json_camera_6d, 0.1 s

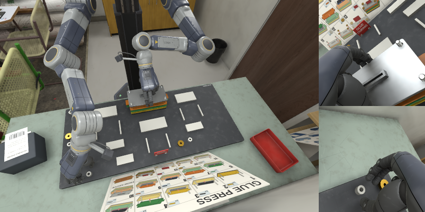R -273 242 542, -5 54 84, -58 67 -46, 31, tips 15 24 124, 23 70 125, 6 70 126, -10 41 66, -21 39 60. L -60 -48 697, 0 57 82, -24 -80 55, 86, tips 15 5 124, 23 -96 125, 6 -96 125, -10 -43 56, -22 -42 51. Base. Camera 654, 5 -53 -84
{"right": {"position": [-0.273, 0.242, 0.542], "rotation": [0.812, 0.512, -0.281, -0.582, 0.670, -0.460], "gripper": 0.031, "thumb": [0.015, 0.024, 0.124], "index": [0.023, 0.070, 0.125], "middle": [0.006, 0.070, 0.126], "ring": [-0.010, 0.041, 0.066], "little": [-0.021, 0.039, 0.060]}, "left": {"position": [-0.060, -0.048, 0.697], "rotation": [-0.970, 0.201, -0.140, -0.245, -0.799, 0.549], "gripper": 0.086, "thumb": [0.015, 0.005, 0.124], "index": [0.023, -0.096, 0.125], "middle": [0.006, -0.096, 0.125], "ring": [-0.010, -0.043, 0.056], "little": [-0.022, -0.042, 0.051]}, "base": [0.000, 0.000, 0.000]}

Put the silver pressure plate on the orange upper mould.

{"right": {"position": [-0.272, 0.243, 0.542], "rotation": [0.811, 0.513, -0.279, -0.582, 0.670, -0.460], "gripper": 0.030, "thumb": [0.015, 0.024, 0.124], "index": [0.023, 0.069, 0.125], "middle": [0.006, 0.070, 0.126], "ring": [-0.010, 0.041, 0.066], "little": [-0.021, 0.039, 0.060]}, "left": {"position": [-0.060, -0.045, 0.703], "rotation": [-0.970, 0.203, -0.137, -0.245, -0.802, 0.545], "gripper": 0.071, "thumb": [0.017, -0.023, 0.125], "index": [0.022, -0.080, 0.126], "middle": [0.006, -0.082, 0.124], "ring": [-0.010, -0.043, 0.056], "little": [-0.021, -0.041, 0.051]}, "base": [0.000, 0.000, 0.000]}
